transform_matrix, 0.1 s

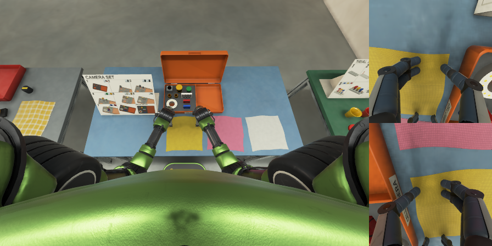R 468 -97 27, -3 0 -100, -100 -2 3, 40, tips 0 -29 145, 12 28 147, -12 28 147. L 466 104 25, -3 0 -100, 100 2 -3, 39, tips 0 29 145, 12 -28 147, -12 -28 146. Base. Head 0 69. Camera 89 0 953, 36 0 -93, 0 -100 0
right matrix: 0.020 -0.999 -0.028 0.468 -1.000 -0.020 0.001 -0.097 -0.002 0.028 -1.000 0.027; gripper: 0.040; thumb: 0.000 -0.029 0.145; index: 0.012 0.028 0.147; middle: -0.012 0.028 0.147
left matrix: -0.016 1.000 -0.027 0.466 1.000 0.016 -0.002 0.104 -0.002 -0.027 -1.000 0.025; gripper: 0.039; thumb: 0.000 0.029 0.145; index: 0.012 -0.028 0.147; middle: -0.012 -0.028 0.146
base: 0.000 0.000 0.000
head: 0.000 1.199

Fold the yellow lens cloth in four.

right matrix: 0.020 -0.999 -0.026 0.469 -1.000 -0.020 0.002 -0.097 -0.003 0.026 -1.000 0.020; index: 0.012 0.027 0.146; middle: -0.012 0.028 0.146
left matrix: -0.016 1.000 -0.025 0.466 1.000 0.016 -0.002 0.104 -0.002 -0.025 -1.000 0.021; gripper: 0.040; thumb: 0.000 0.028 0.145; index: 0.012 -0.027 0.147
head: 0.000 1.197
